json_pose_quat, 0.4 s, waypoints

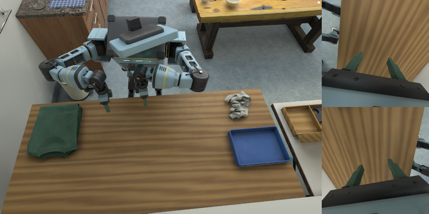R 448 -157 197, 20 6 -98, -95 -23 -21, 70. L 397 60 197, 20 5 -98, 95 22 20, 70. Base. Camera 993 179 1172, -49 -2 -87, -4 100 1
{"right": {"position": [0.448, -0.157, 0.197], "rotation": [0.084, -0.783, 0.613, -0.062], "gripper": 0.070}, "left": {"position": [0.397, 0.060, 0.197], "rotation": [0.060, 0.619, 0.779, 0.083], "gripper": 0.070}, "base": [0.000, 0.000, 0.000]}

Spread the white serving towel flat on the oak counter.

{"right": {"position": [0.447, -0.156, 0.198]}, "left": {"position": [0.396, 0.061, 0.198], "rotation": [0.060, 0.619, 0.778, 0.083]}, "base": [-0.008, 0.071, 0.019]}
